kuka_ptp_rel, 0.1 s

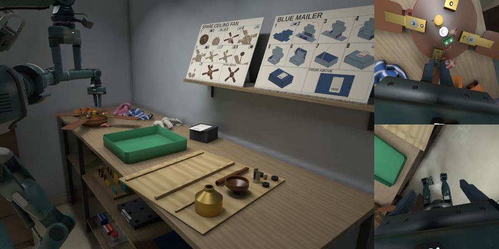R joints 150 20 -119 83 -36 97 -129, 405 -99 423, 0 0 -100, 0 -100 0, 110. L joints 89 110 -89 53 91 -90 29, 112 788 124, 1 0 -100, -100 7 -1, 16. Torso joints 354. Base. Camera 843 -932 477, -7 96 -26, 100 8 1

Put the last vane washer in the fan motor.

R: PTP_REL {A1 -0.08, A2 -0.02, A3 -0.03, A4 -0.09, A5 -0.03, A6 0.00, A7 -0.06}
L: PTP_REL {A1 -0.04, A2 -0.04, A3 0.01, A4 0.02, A5 0.00, A6 0.00, A7 0.06}
L: GRIP(0.0)
